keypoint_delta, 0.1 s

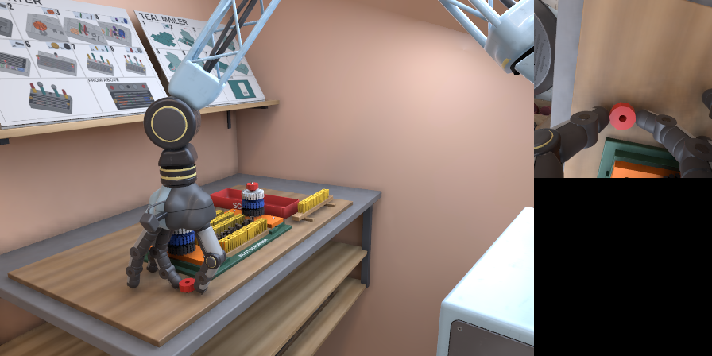R -149 340 656, 1 100 0, -93 1 38, 27, tips 0 -27 176, 30 95 176, 0 24 178, -30 99 175. Camera 376, -1 24 97, 100 2 0

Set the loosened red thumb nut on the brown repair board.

R500487500523500490476501510t500486500i500517491m500515500r500515491
